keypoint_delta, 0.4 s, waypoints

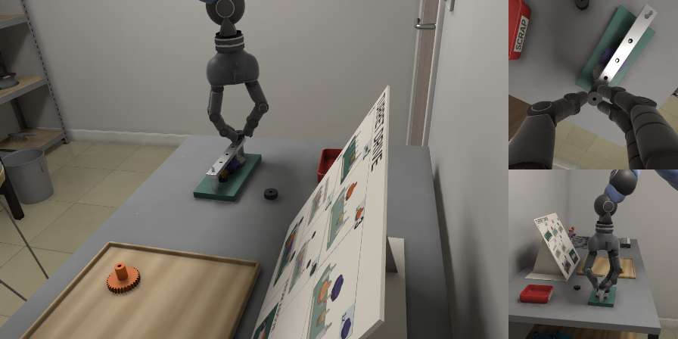R -65 378 885, 0 100 0, -99 0 -17, 14, tips 0 -20 177, 15 16 177, -15 18 178. Base. Camera 1282, -4 48 88, 100 8 0

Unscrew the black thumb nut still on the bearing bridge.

R498500501476500514524500490t500515494i500491497m500489496 B499500500
